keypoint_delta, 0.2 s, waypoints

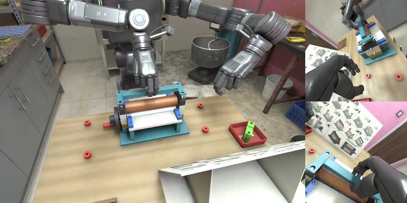R -11 357 487, 0 100 1, 22 1 -98, 17, tips 15 31 124, 24 63 125, 6 63 125, -10 42 56, -22 42 51. L 251 358 492, 0 100 -1, 89 0 46, 34, tips 15 -23 125, 24 -72 126, 6 -71 125, -10 -40 66, -22 -39 59. Base. Camera 1429, -1 64 76, 100 1 0

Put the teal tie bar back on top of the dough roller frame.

R500503501503501486497501514t502516494i499490497m500492497r500500500l501499501 L500500500496500498504500503t500500500i500500500m500500500r500500499l500500500 B500500500
